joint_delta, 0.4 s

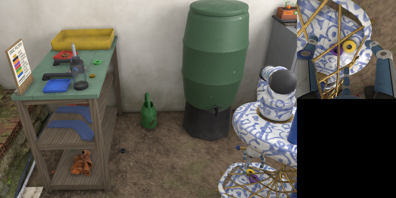R joints 67 104 5 124 6 -48 22, 127 -83 349, 0 0 -100, -8 -100 0, 118, tips 0 -82 147, 51 30 151, -52 30 150. Torso joints 399. Base. Camera -121 1164 1528, 53 -66 -53, -79 -61 -3

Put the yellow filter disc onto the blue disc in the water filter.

R517523505475506502497490t500500500i493496498m508495498 B500500500
